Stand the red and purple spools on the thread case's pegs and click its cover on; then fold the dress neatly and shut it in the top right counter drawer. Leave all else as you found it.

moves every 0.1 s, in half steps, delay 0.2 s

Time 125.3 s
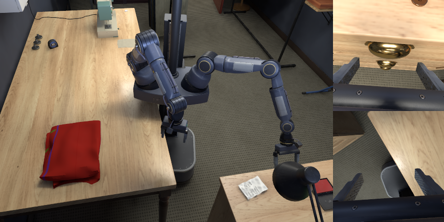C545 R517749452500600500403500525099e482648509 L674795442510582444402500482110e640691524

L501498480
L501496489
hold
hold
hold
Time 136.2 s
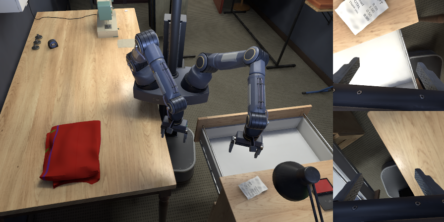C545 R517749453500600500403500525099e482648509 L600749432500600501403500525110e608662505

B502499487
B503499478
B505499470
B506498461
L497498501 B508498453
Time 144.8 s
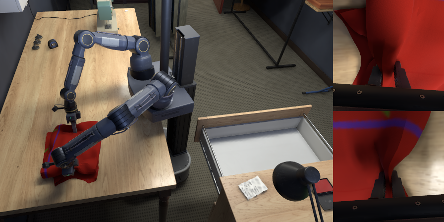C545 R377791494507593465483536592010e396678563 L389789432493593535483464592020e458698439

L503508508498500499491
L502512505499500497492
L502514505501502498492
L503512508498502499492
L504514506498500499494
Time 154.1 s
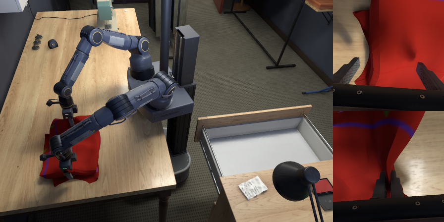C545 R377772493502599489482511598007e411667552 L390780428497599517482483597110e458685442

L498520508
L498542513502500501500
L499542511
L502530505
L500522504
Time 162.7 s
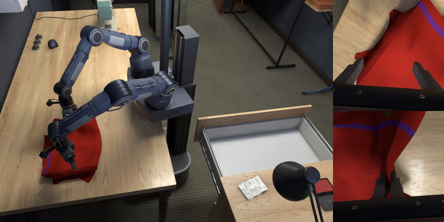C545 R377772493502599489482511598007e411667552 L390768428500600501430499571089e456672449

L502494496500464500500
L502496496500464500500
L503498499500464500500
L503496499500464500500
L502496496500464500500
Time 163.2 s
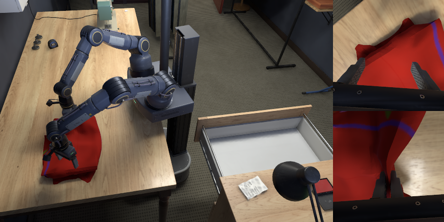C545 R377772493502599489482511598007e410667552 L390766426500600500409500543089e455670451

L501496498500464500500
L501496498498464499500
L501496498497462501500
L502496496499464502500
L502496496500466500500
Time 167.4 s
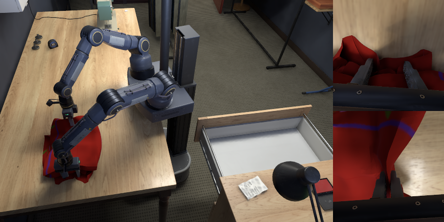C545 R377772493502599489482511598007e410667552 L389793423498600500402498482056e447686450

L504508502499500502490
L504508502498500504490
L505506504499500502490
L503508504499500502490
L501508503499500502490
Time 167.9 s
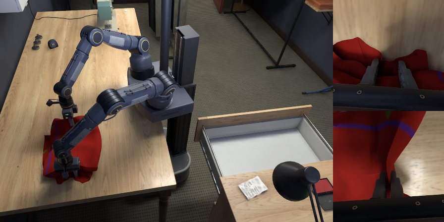C545 R377772493502599489482511598007e410667552 L389793423497600499402497482037e447686450

L504506502499500502490
L504506502499500502491
L504506502499500502491
hold
L504506502500500500495
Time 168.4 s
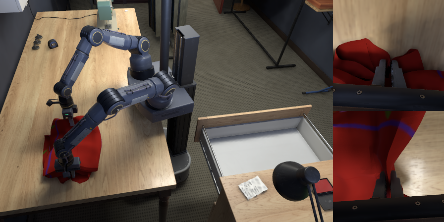C545 R377772493502599489482511598007e410667552 L389793423495600499402495482008e447685450

hold
hold
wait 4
L505486503501500498500
L505466503502500496500
L503450504500500496500
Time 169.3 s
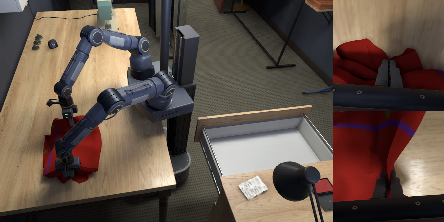C545 R377772493502599489482511598007e410667552 L389793423494600498402494482003e447685450

L502444505500500496500
L502444505
L503444504502500496500
L503450504
L501458503499500497500
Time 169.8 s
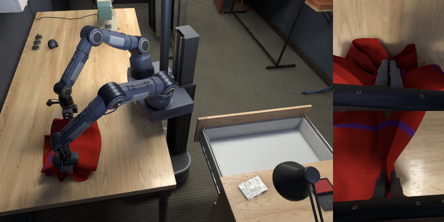C545 R377772493502599489482511598007e411667552 L390781423498600499402498482003e449677452

L501474503
L503490504
hold
hold
hold
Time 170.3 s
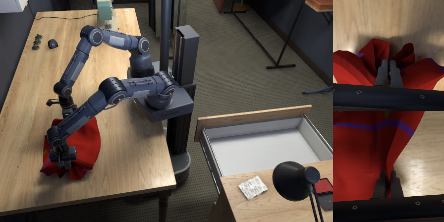C545 R377772493502599489482511598007e411667552 L390773424500600499402500482003e450673454

R501472503 L502470501
R501446503 L502444501
R501432503 L501428503
R503434504 L500430504
R500430504 L499428506501498498500e513478504
R499430511500498500500 L502428510e514476507
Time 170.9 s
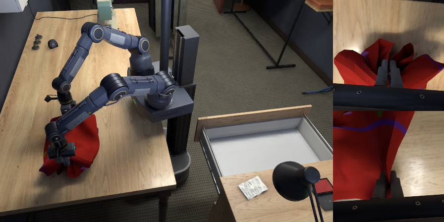C545 R377763493502599489482511598007e412662555 L390763423499600499402499482003e453668455

R494434522500496500500 L501430521500498500500
R490440535500496500500 L498436537500496500500
R484450552500494500500 L498446555500494500500
R479460566500492500500 L497458565500492500500
R476472573500492500500 L497470574500492500500
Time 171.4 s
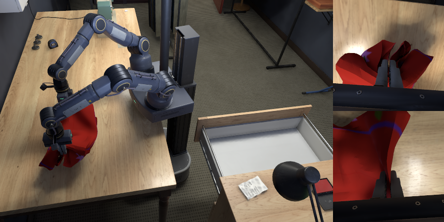C545 R376745496502599489480511597007e415653562 L389745428500600499402500480003e457659459

R475482575503492499500 L498480579501492498500
R474486576503490499500 L497484581501492498500
R474486576500490500500 L495486580500490500500
R475486575500492500500 L497486581500490500500
R474486576500492500500 L497486581500492500500
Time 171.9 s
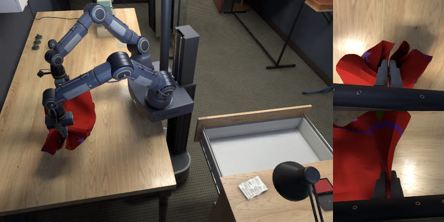C545 R369738515503599489472511595007e413646576 L388738447500600499404500473003e458650467

R474486576500490500500 L496486578500492500500
R476488573502490501500 L497486576502490501500e499490521
R480488564502492501500 L498488568502492501500
R485490550500494500500 L499490553500494500500
R492494530 L500492531
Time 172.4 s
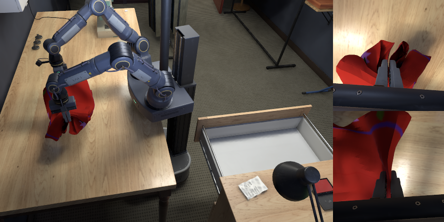C545 R362735535504599489464511593007e412643589 L386735468500600499407500464003e459645476

R499496511
hold
hold
hold
hold
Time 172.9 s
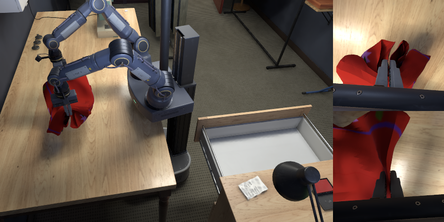C545 R359734542504599489462512592007e412642593 L386734476500600499408500462003e458644478

hold
L503498499
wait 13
B499501501
B496503505
L504496500 B491506512
R504496500 B486509519
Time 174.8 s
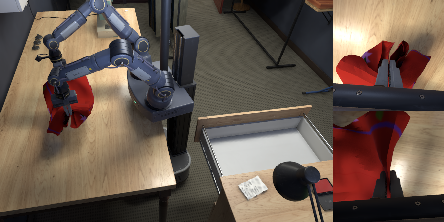C545 R359734542504599489462512592007e412642593 L386734475500600499408500462003e459644478

B480513527
B474517534
B469520541
B464523548
B460525553
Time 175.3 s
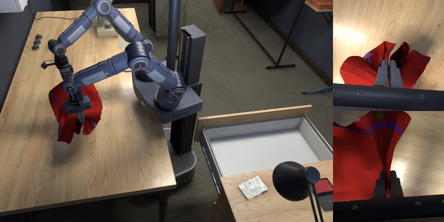C545 R374734526506599490453512588006e421642584 L408734463500600499412500453003e476643473

B455528559
B451530564
B448532568
B446534571
B441536576
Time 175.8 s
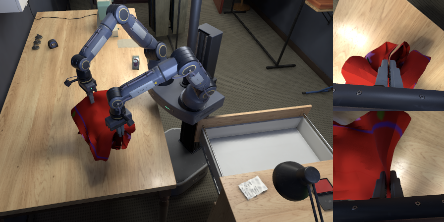C545 R414734497507599491435511575006e445642564 L460734443500600500424500435003e523643468

B441535575
B438537580
B440536579
B439536580
B437537581
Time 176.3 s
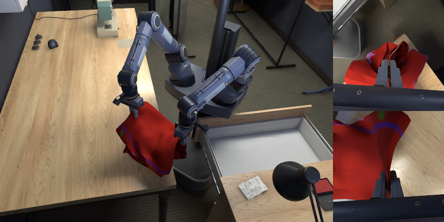C545 R474734473509599494416511553006e484642547 L534733434500600500446500416003e585643476

B438536579
B440536578
B443534574
B446533570
B449531567
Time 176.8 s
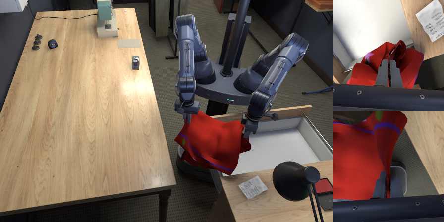C545 R540734468511599497404511526006e527642541 L609733449500600500474500403003e646643504

B452530564
B456527557
B460525552
B466522545
B470519540
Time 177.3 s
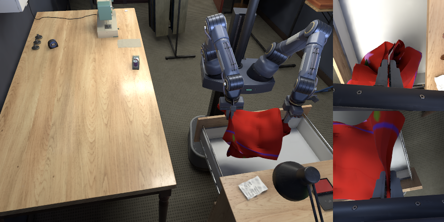C545 R592734477511599500401511502006e564642545 L663734475500600500497500400003e687644539

B476515531
B482512524
B488509517
B493505510
hold
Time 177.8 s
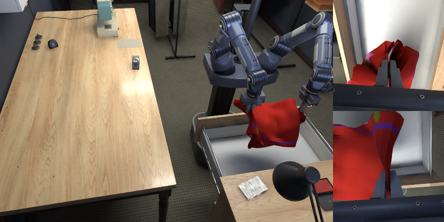C545 R617734487511599501401511490006e583643552 L689734494500600500510500401003e706644563

hold
hold
hold
hold
hold
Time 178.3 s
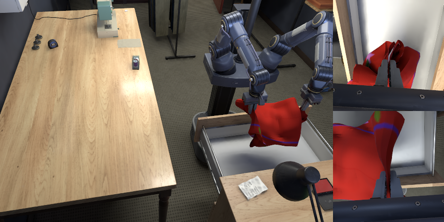C545 R619734488511599501401511489006e585642553 L691734496501600500511500401003e708644566

R499498502 L499498502
hold
hold
hold
hold
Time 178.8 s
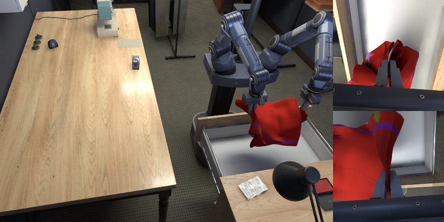C545 R619734488511599501401511489006e585642553 L691734496501600500511500401003e708644566

hold
hold
hold
hold
hold
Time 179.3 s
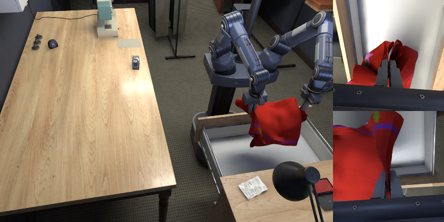C545 R619734488511599501401511489006e585642553 L691734496501600500511500401003e708644566

hold
hold
hold
hold
hold
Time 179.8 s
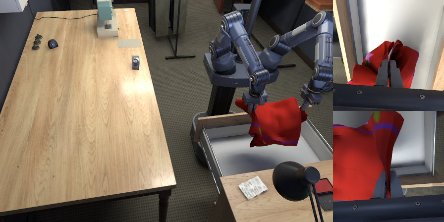C545 R619734488511599501401511489006e585642553 L691734496501600500511500401003e708644566

hold
hold
hold
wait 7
R512522488500498500500 L512522493500498500500
R526546475 L524546483
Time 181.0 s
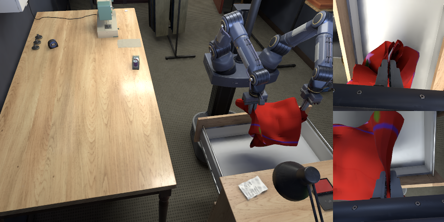C545 R619734488511599501401511489006e585642553 L691734496501600500511500401003e708644566

R532560466500496500500 L530562475500496500500
R533562463500494500500 L532564475
R533564463 L532564475498496499500
R533564463498496499500 L533564474498494499500
R533566465498496499500 L532568475500494500500
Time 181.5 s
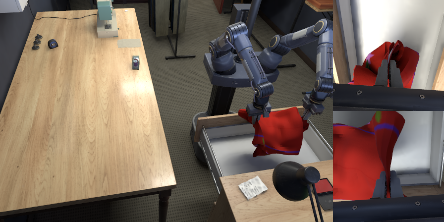C545 R627749480511599503402512486006e591651543 L698748490501600501514500401003e709650559

R529568467498496499500 L528570478
R523568476497496501500 L521568484498498499500
R515568483 L515570487498498499500
R508566488500498500500 L509568491
R503568493 L504568495e508550475
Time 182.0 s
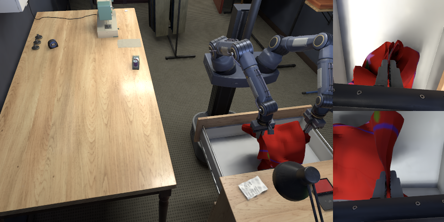C545 R635768471511599502402511482006e599668532 L705768484501600501517500401003e711663549

R501568498 L501566498
R499568502 L501566503
R497564512 L497562510
R494556522 L497556521
R492550530 L496550531
